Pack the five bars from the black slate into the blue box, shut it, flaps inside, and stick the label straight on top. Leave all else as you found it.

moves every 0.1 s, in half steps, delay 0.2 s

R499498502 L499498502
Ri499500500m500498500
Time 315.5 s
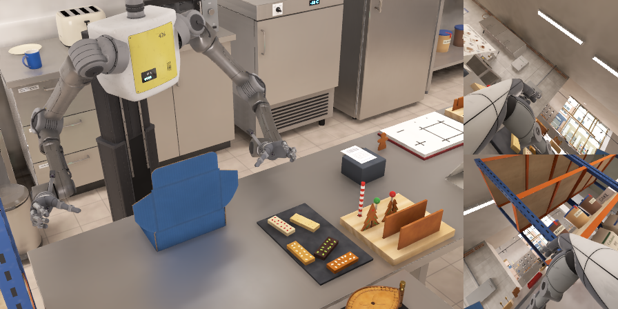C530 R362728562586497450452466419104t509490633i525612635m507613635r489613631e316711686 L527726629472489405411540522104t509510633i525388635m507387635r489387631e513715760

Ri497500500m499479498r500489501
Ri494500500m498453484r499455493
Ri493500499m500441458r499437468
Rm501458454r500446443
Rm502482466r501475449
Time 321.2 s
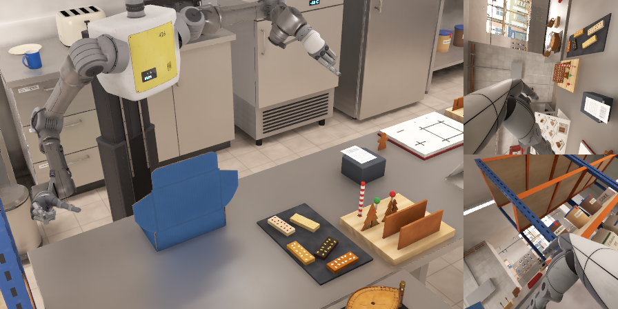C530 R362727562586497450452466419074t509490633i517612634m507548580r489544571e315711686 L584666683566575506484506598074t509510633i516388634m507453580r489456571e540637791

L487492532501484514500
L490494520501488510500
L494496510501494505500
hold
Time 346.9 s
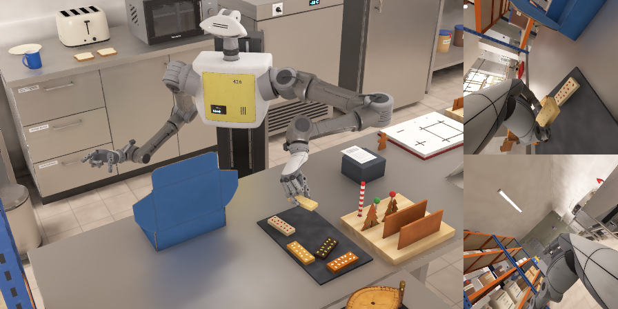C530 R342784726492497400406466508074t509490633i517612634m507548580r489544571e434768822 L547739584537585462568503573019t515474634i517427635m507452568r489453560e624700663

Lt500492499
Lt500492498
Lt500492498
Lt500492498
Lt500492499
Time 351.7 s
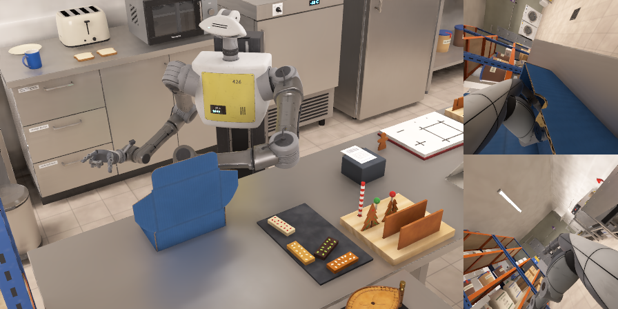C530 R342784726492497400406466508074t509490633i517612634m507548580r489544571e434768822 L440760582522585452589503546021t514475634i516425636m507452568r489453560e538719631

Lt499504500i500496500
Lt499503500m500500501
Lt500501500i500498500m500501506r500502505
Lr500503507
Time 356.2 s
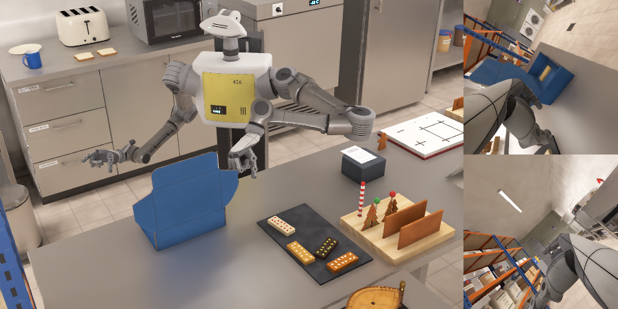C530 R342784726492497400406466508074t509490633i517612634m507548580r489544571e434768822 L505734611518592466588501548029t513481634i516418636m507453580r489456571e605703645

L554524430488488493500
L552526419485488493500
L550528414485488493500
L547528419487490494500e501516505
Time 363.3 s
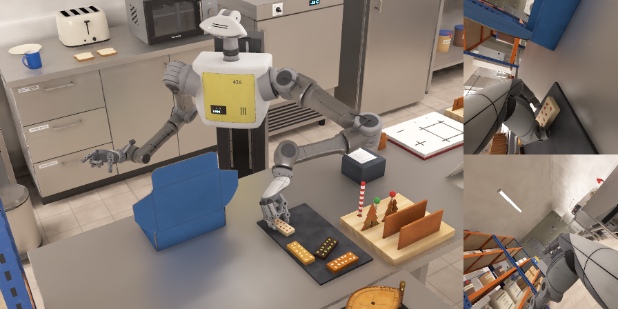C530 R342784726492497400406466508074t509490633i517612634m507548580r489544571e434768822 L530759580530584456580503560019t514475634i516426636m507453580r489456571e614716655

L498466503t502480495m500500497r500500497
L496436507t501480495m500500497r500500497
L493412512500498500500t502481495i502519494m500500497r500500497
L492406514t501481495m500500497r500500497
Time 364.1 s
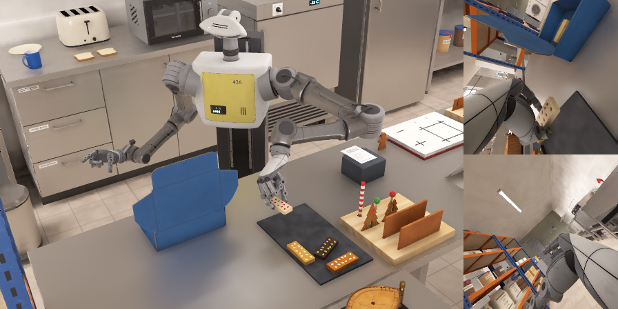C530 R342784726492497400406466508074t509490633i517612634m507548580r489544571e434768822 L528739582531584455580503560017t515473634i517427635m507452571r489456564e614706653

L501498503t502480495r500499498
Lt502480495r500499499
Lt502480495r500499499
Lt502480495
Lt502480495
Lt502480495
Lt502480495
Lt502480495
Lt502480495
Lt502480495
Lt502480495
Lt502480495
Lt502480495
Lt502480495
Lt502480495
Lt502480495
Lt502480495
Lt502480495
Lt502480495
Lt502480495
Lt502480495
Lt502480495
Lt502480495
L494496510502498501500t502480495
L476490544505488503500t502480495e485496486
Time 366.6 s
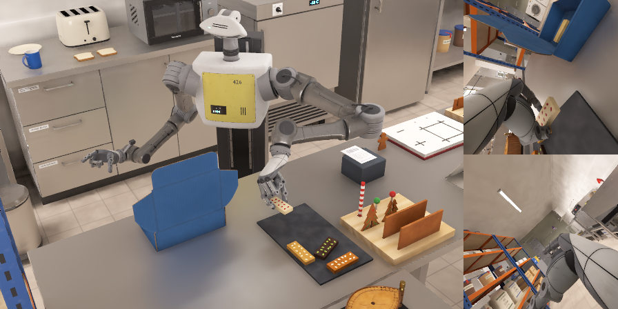C530 R342784726492497400406466508074t509490633i517612634m507548580r489544571e434768822 L528739582531584456580503560018t515474634i517427635m507451568r489454560e614706653

L457482579509476508500t502480495e467500473
L447478592511472509500t502480495e455506463
L446480589511472509500t502480495e446504458
L443482578513472510500t502480495
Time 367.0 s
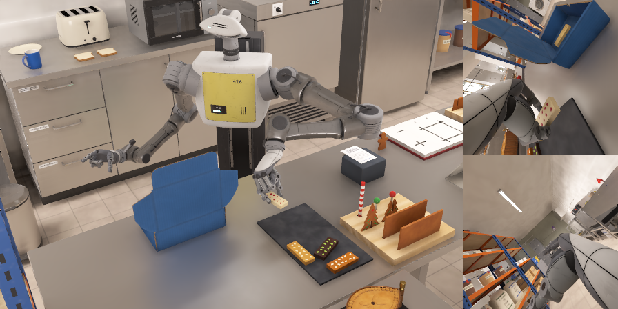C530 R342784726492497400406466508074t509490633i517612634m507548580r489544571e434768822 L523738591531587462574503568018t515474634i517427635m507451568r489454560e611706650

L438484563512476507500t503480495
L432488546510484503500t503480495
L424490529503496502500t503480495
L419494509497512498500
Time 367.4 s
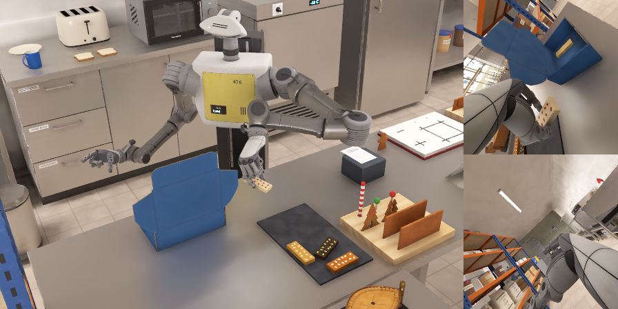C530 R342784726492497400406466508074t509490633i517612634m507548580r489544571e434768822 L511735608531592475559502581018t515474634i517427635m507451568r489454560e597707641

L415496493494526494500
L411500476492530493500
L409502465490530494500
L406502459489532495500e442492484
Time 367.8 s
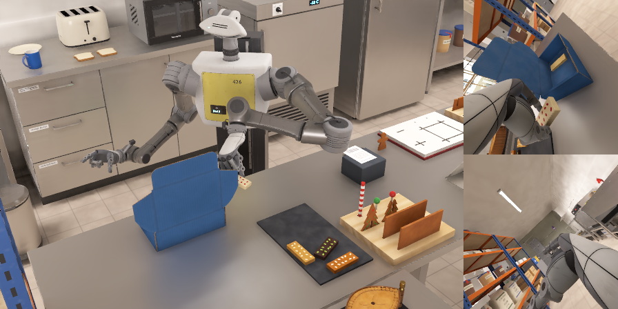C530 R342784726492497400406466508074t509490633i517612634m507548580r489544571e434768822 L493734610531591473564501577018t515474634i517427635m507451568r489454560e580708633

L407502457489532495500
L411506458489532495500
L417516459490530497500
L439540465494520499500
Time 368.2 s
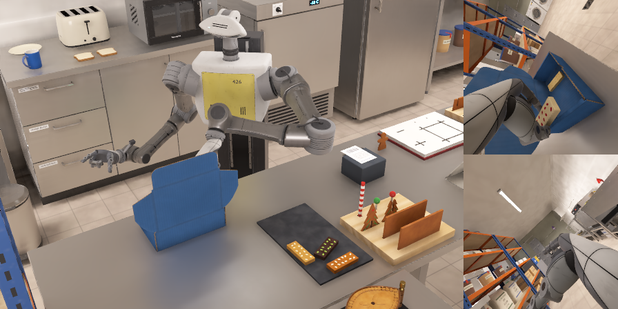C530 R342784726492497400406466508074t509490633i517612634m507548580r489544571e434768822 L472734601528587460580502560018t515474634i517427635m507451568r489454560e565706629

L462566474495512501500
L479588480496506502500
L492596486e497560512
L500576493e503546511
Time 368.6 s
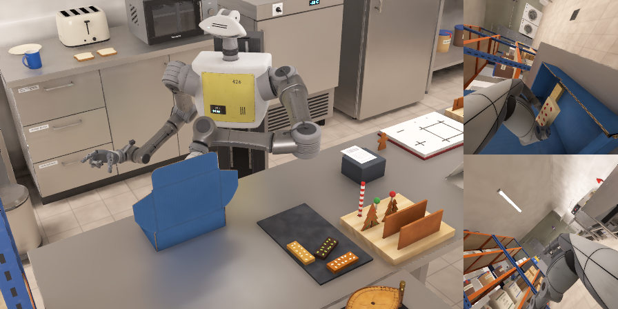C530 R342784726492497400406466508074t509490633i517612634m507548580r489544571e434768822 L457743593524584452588502547018t515474634i517427635m507451568r489454560e556711628

L501548498t502486497i501513497e505530508
L503524502t500496499i500504499
Lt500501500i500499500
hold
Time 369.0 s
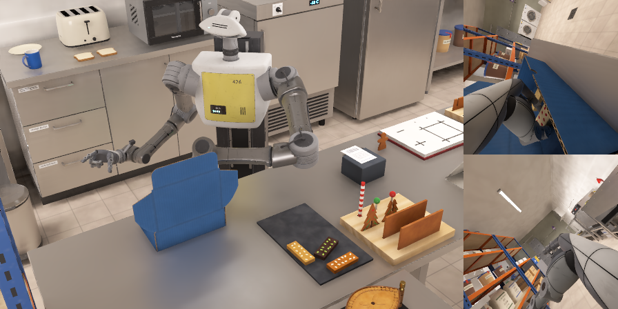C530 R342784726492497400406466508074t509490633i517612634m507548580r489544571e434768822 L456759591523584451589502546018t515474634i517427635m507451568r489454560e555720630

Lt500501500i501500500
L502498501i500499500
Lt499503500i500497500
Lt499504500i500496500
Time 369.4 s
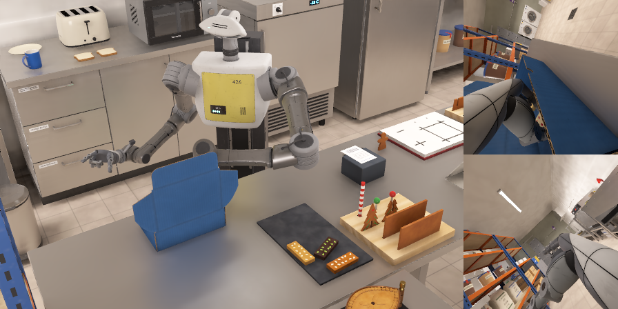C530 R342784726492497400406466508074t509490633i517612634m507548580r489544571e434768822 L456760591523584451589503546021t514476634i517425635m507451568r489454560e555721631

Lt499503500m500500501r500500501
Lt500501500i500498500m500501506r500502505
Li499499500r500501506
Lm500500506r500501506
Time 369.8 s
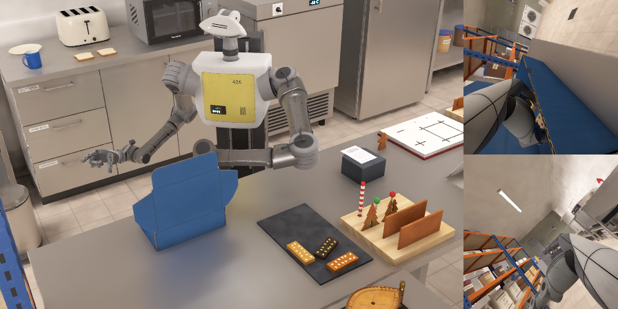C530 R342784726492497400406466508074t509490633i517612634m507548580r489544571e434768822 L456760591523584451589503546026t514479634i517421636m507451568r489454560e555721631

Lm500500506r500501506
Lm500501506
Lr500501503
hold
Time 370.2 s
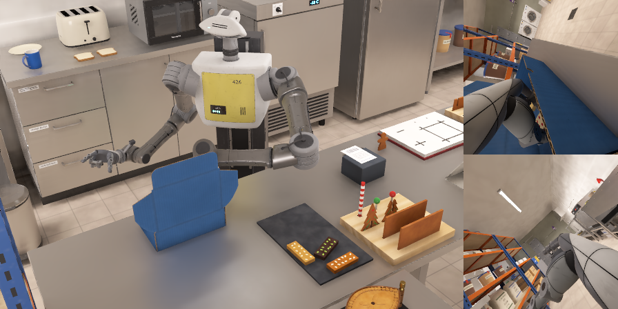C530 R342784726492497400406466508074t509490633i517612634m507548580r489544571e434768822 L456760591523584451589503546026t514479634i516421635m507452576r489455568e555721631

Lr500500501
L504498500r500500501
hold
hold
hold
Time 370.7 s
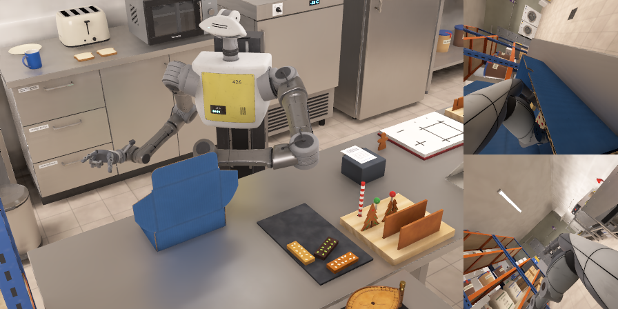C530 R342784726492497400406466508074t509490633i517612634m507548580r489544571e434768822 L456760591523584451589503546026t514479634i516420635m507454580r489456571e555721631

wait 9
L503454502t500502500i500497500
L504408505
L510394511
L519404519e515440490
L542428528503500502500e537452497
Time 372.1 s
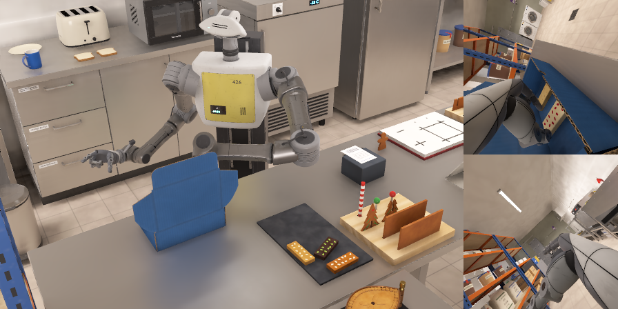C530 R342784726492497400406466508074t509490633i517612634m507548580r489544571e434768822 L456751591523584451589503546028t514480634i516418636m507453580r489456571e556716629

L564456537506498501500
L584478542508498502500
L594490546511498502500
L597496548512498503500
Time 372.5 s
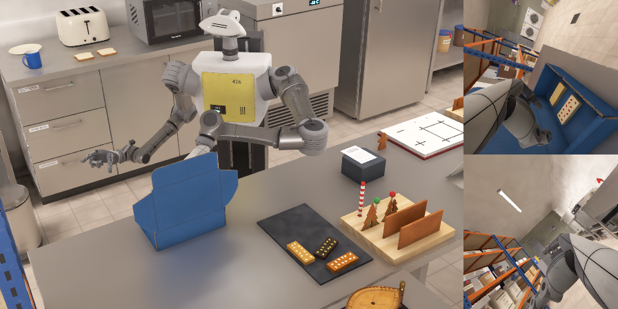C530 R342784726492497400406466508074t509490633i517612634m507548580r489544571e434768822 L465735597522585452589503546029t513481634i516417636m507453580r489456571e564706629

L597496548512498503500
L595498544512498503500
L593498540511498502500
L588500528511500502500e595476551
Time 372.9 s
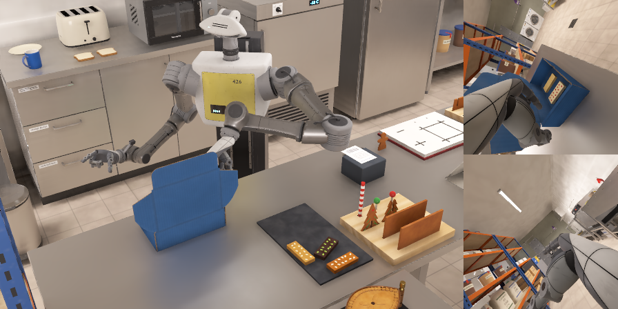C530 R342784726492497400406466508074t509490633i517612634m507548580r489544571e434768822 L485733607520589459588502547029t513481634i516417636m507453580r489456571e584706634

L584502512511500502500
L577504493
L568506476503498499500
L558508458497498498500
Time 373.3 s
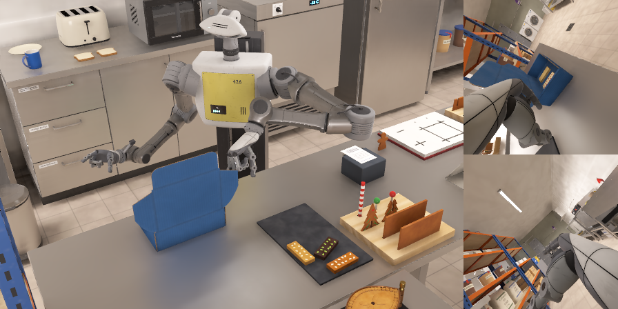C530 R342784726492497400406466508074t509490633i517612634m507548580r489544571e434768822 L504734613518592465588501547029t513481634i516417636m507453580r489456571e605702645

L551510442493498496500
L546514425491498495500
L541514413490500497500
L539514409489500495500
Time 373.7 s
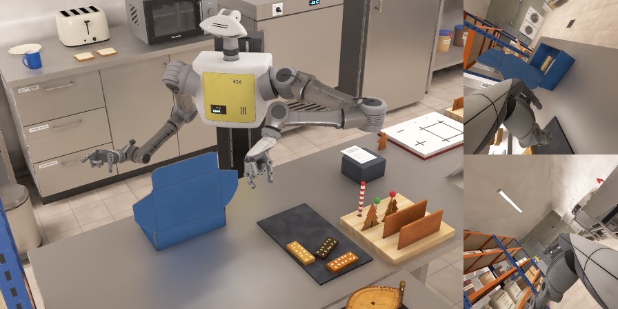C530 R342784726492497400406466508074t509490633i517612634m507548580r489544571e434768822 L518735604519591464588500548029t513481634i516417636m507453580r489456571e615700654

L540514407489498495500
L540514407488498497500
L537516408488500497500
L537516408489500495500
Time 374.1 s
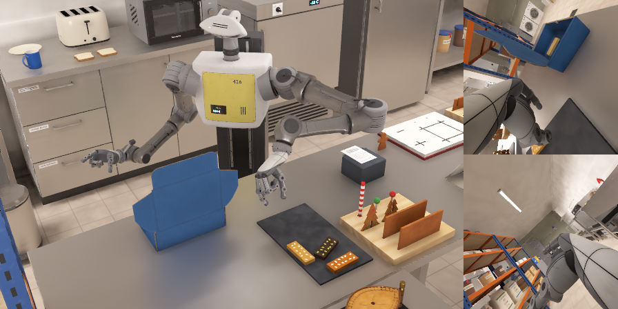C530 R342784726492497400406466508074t509490633i517612634m507548580r489544571e434768822 L527739584522588458587501549029t513481634i516417636m507453580r489456571e616702655

L538514406489500495500
L537514408489500495500e480510483
L534514413490498497500e476508481
L523508444492498498500
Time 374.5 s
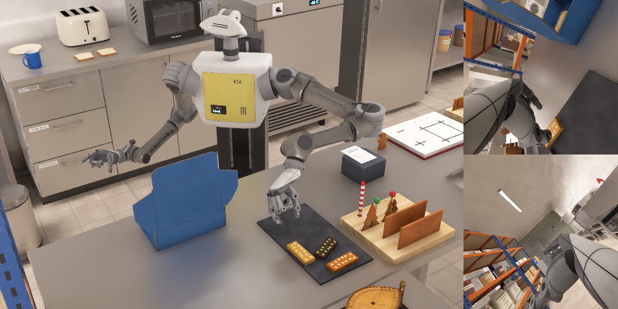C530 R342784726492497400406466508074t509490633i517612634m507548580r489544571e434768822 L535742562525584452587502549029t513481634i516417636m507453580r489456571e613705652

L510502476494500499500
hold
hold
hold
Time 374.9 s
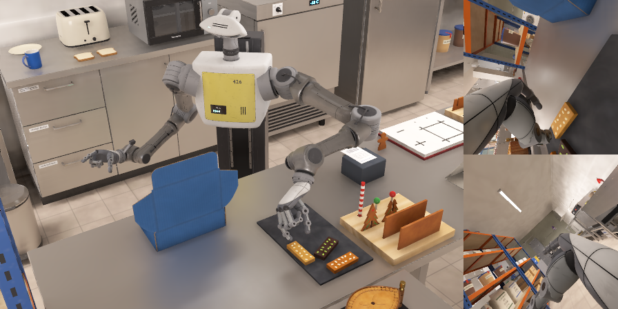C530 R342784725492497400406466508074t509490633i517612634m507548580r489544571e434768822 L541745549527581449587502549029t513481634i516417636m507453580r489456571e610706649

hold
hold
L499498502
L496498502
hold
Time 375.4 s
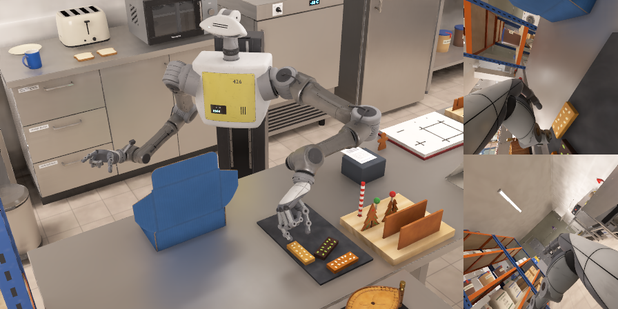C530 R342784726492497400406466508074t509490633i517612634m507548580r489544571e434768822 L541745549527581448587503549029t513481634i516417636m507453580r489456571e610706649

hold
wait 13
L503532495
L507564488
L507568488
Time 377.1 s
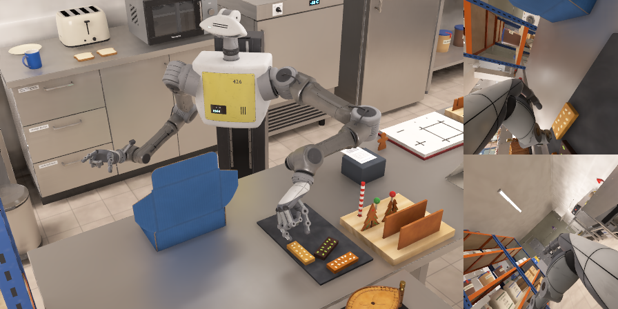C530 R342784726492497400406466508074t509490633i517612634m507548580r489544571e434768822 L540745549527581448587503549029t513481634i516417636m507453580r489456571e610706649

L504552493
L503528499
L501508503
hold
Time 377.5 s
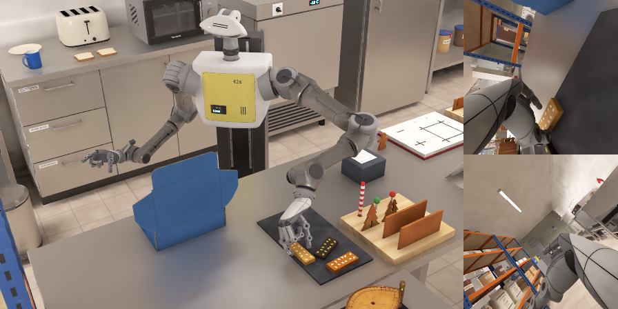C530 R342784725492497400406466508074t509490633i517612634m507548580r489544571e434768822 L542758546527581448587503549029t513481634i516417636m507453580r489456571e608713649

Lt500498500i500502500
Lt501494500i500506500
Lt501491500i500509500
Lt502491500i500505500
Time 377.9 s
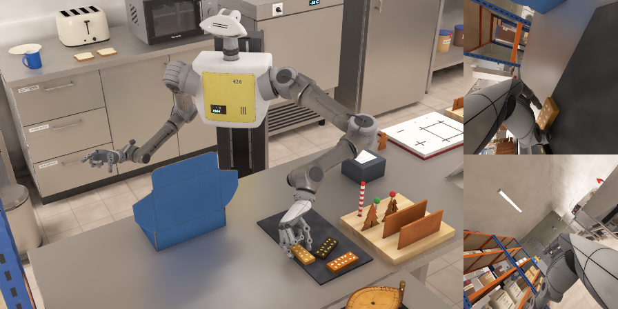C530 R342784726492497400406466508074t509490633i517612634m507548580r489544571e434768822 L542759546527581448587503549029t513480634i516418636m507453580r489456571e608714649

Lt501497500i500506500
Li501505499
Lt500492498i501513497m500500498r500500498
Lt501483495i502518494m500500496r500500497
